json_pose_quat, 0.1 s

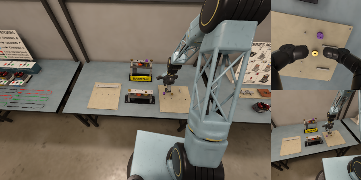R 621 55 998, 0 0 -100, 97 24 0, 26, tips 0 -26 158, 30 123 158, 0 23 160, -30 123 159. Base. Camera 11 216 1791, 56 10 -82, 17 -99 0
{"arm": {"position": [0.621, 0.055, 0.998], "rotation": [0.000, 0.614, 0.789, 0.000], "gripper": 0.026, "thumb": [0.000, -0.026, 0.158], "index": [0.030, 0.123, 0.158], "middle": [0.000, 0.023, 0.160], "ring": [-0.030, 0.123, 0.159]}, "base": [0.000, 0.000, 0.000]}

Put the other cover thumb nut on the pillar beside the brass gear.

{"arm": {"position": [0.634, 0.012, 0.979], "rotation": [0.000, 0.554, 0.832, 0.000], "index": [0.030, 0.125, 0.157], "ring": [-0.030, 0.126, 0.156]}}
